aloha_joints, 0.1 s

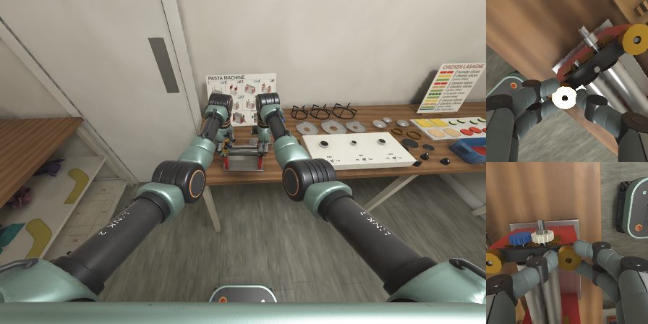R joints 62 -15 37 -7 -100 -167, 667 -83 130, -1 1 -100, -100 1 1, 14, tips 0 -16 145, 12 14 146, -12 15 146. L joints 61 -16 38 -8 -100 149, 666 80 129, 0 1 -100, 72 -69 -1, 14, tips 0 16 145, 12 -15 146, -12 -15 146. Torso joints 773. Base. Head 0 49. Camera 133 -1 671, 65 0 -76, 0 -100 0
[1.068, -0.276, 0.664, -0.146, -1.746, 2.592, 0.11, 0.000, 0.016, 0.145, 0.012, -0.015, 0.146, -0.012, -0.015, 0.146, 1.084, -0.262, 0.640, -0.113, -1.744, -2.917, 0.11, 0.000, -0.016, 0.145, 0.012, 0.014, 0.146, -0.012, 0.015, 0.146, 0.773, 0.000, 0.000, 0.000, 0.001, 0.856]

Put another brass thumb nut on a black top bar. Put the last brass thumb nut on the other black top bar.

[1.061, -0.276, 0.675, -0.147, -1.745, 2.084, 0.00, 0.000, -0.007, 0.134, 0.012, 0.004, 0.138, -0.012, 0.003, 0.138, 1.089, -0.261, 0.627, -0.112, -1.738, -2.915, 0.00, 0.000, 0.005, 0.135, 0.012, -0.003, 0.138, -0.012, -0.003, 0.138, 0.772, 0.000, 0.000, 0.000, 0.002, 0.855]
